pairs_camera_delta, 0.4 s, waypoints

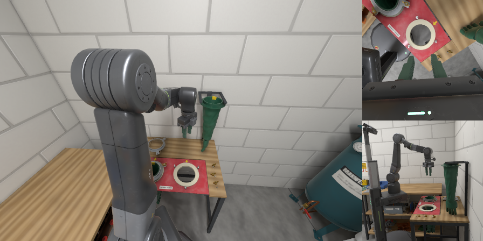R 33 72 674, -1 83 56, 64 -43 64, 35. Camera 793, 0 -83 -56

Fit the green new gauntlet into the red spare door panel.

position x=+48 y=-134 z=-27 rotation rx=+0.3 ry=-7.8 rz=-5.8
